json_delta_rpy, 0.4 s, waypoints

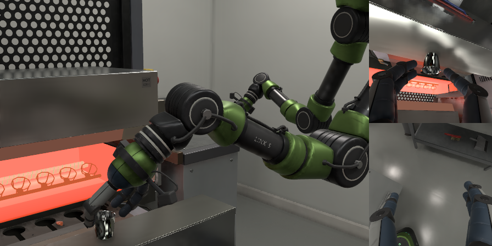R 463 -647 5, 51 -27 -82, -36 -93 8, 126, tips 0 -75 146, 12 74 147, -12 74 147. L 718 512 79, 51 -29 -81, 50 87 0, 53, tips 0 35 146, 12 -35 146, -12 -35 147. Camera 536 1137 356, 8 -98 -19, -100 -8 0

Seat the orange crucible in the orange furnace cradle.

{"right": {"position": {"x": 0.1, "y": -0.8, "z": -0.3}}, "left": {"position": {"x": -0.2, "y": 0.5, "z": -5.6}, "rotation": {"roll": -0.4, "pitch": -0.6, "yaw": 0.0}, "thumb": {"thumb_x": 0.0, "thumb_y": 0.7, "thumb_z": 0.0}, "index": {"index_x": 0.0, "index_y": 0.0, "index_z": 0.3}, "middle": {"middle_x": 0.0, "middle_y": -0.2, "middle_z": -0.1}}}
